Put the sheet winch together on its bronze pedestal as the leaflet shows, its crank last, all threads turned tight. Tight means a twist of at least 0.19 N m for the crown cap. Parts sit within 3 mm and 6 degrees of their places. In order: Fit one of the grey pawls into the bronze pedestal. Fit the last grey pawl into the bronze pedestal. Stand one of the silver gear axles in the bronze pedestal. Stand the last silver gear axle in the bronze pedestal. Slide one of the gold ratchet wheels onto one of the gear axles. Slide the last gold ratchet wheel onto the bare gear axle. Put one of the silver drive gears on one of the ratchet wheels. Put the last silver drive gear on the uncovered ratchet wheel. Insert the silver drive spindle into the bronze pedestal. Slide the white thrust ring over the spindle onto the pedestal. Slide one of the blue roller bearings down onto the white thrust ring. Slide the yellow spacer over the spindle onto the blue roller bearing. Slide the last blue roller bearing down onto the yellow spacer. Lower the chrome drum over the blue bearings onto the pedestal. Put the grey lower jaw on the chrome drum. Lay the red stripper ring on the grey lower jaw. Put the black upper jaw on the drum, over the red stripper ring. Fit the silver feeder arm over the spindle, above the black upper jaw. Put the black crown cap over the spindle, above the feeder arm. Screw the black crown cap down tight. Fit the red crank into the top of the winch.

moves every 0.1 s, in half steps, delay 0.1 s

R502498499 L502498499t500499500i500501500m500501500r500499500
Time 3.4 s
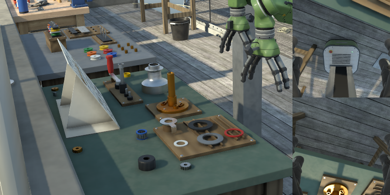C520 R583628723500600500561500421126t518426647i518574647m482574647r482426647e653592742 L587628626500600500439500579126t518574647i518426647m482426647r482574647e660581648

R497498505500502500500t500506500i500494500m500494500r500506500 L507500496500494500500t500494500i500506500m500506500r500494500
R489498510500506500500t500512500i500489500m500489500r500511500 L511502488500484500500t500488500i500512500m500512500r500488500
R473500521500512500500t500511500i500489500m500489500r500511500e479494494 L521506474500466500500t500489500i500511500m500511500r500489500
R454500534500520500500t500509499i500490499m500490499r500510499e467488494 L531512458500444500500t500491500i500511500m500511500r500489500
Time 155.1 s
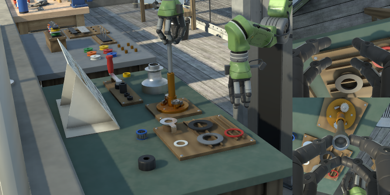C520 R516601677500600500573500568018t518483646i518517646m482506642r482495642e546559746 L569649637500600501506501400031t518523646i518477646m482477646r482524646e613603698

R501506504
R501506504
hold
R499500504
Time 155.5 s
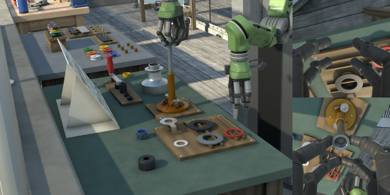C520 R516603677500600500574500568018t518483646i518517646m482506642r482495642e546561746 L569649637500600501506501400031t518523646i518477646m482477646r482524646e613603698

hold
hold
R499500503502500499500
R499504503501500497500
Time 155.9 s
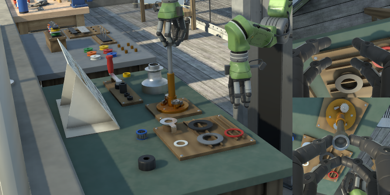C520 R516603677500600500573500568018t518483646i518517646m482506642r482495642e546561746 L569649637500600501506500400031t518523646i518477646m482477646r482524646e613603698

R499504503
R499504503
R499514504
R501526504
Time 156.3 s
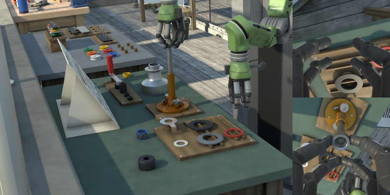C520 R515606677501600500573499568018t518483646i518517646m482506642r482495642e546562746 L569649637500600501506501400031t518523646i518477646m482477646r482524646e613603698

R502540506
R501550504i500473488e501522504
R501558504
R501560504
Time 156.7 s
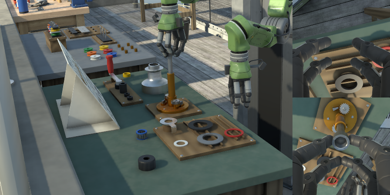C520 R516616677501600501573499568018t518483646i518517646m482506642r482495642e546567747 L569649637500600501506501400031t518523646i518477646m482477646r482524646e613602698

R501558504
R501552504
R501538504
R499524504
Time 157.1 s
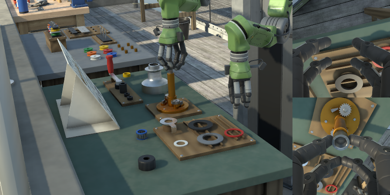C520 R516627677502600501573499568018t518483646i518517647m482506642r482495642e547572747 L569649637500600501506501400031t518523646i518477646m482477646r482524646e613602698

R499510504
hold
R501498504
hold
Rt500514495i500480491m500489495r500510495
Rt500505499i500493498m500496499r500504499
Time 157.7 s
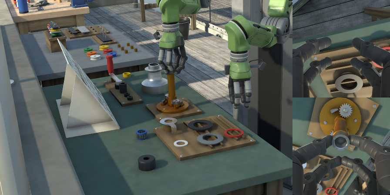C520 R516629677501600500573499568018t518483646i518517647m482506642r482495642e547573748 L569649637500600501506501400031t518523646i518477646m482477646r482524646e613602698

Rt500499500i500501500m500501500r500499500
Rr500499500
Rt500499499i500501499m500501499r500498499
Rt500498500i500502500m500502500r500498500
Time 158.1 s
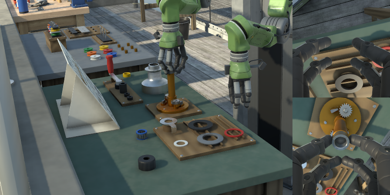C520 R516629677501600500573499568023t518480646i518519647m482508642r482493643e547573748 L569649637500600501506501400031t518523646i518477646m482477646r482524646e613602698

Rt500494500i500506500m500508501r500492501
Rt500493500i500506500m500513503r500487503
Rt500496500m500513503r500487503
Rt500500501m500509502r500490502
